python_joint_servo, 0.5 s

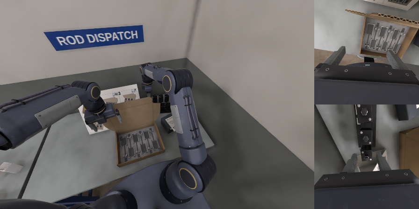R joints -12 49 -15 60 -9 72 110, 611 -205 1031, 0 0 -100, -97 26 0, 50. L joints -36 19 -8 100 -16 71 34, 396 86 1125, 0 0 -100, 0 -100 0, 110. Torso joints 576. Base. Head -23 48. Camera 46 -31 1588, 61 -26 -75, -39 -92 0
right.servo_j([-0.205, 0.864, -0.263, 1.050, -0.161, 1.257, 1.916])
right.gripper.move(0.050)
left.servo_j([-0.620, 0.327, -0.142, 1.751, -0.279, 1.245, 0.596])
left.gripper.move(0.110)
torso.move(0.576)
base.move(0.000, 0.000, 0.000)
head.move(-0.405, 0.841)

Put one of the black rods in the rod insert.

right.servo_j([-0.192, 0.891, -0.265, 1.084, -0.160, 1.191, 1.911])
